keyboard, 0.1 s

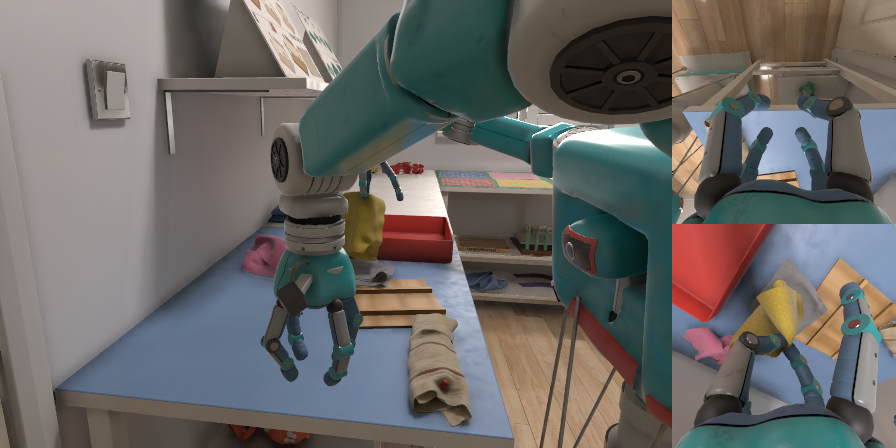R 64 188 1008, 0 100 0, -21 0 -98, 0, tips 0 -6 121, 76 0 122, 0 7 120, -75 0 122. L -21 261 445, 0 100 0, -82 0 -57, 44, tips 0 29 123, 29 0 123, 0 -29 123, -28 0 123. Base. Camera 371, 0 24 97, 100 0 0

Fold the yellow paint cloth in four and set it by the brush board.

-
